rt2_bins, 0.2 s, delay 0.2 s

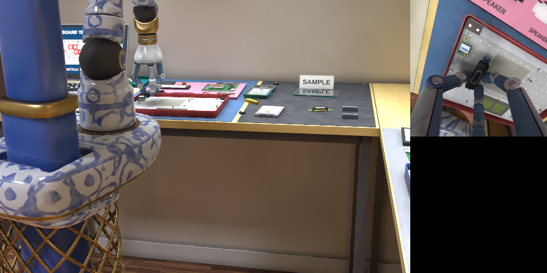R 420 122 852, 1 0 -100, 23 -97 0, 19, tips 0 -22 147, 11 8 146, -14 8 145. Base. Camera -1002 -907 1261, 82 48 -31, 50 -87 -3

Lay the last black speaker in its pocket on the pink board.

0 147 125 131 128 128 173 249 128 128 128 128 128 128 128 128 128 128 128 128
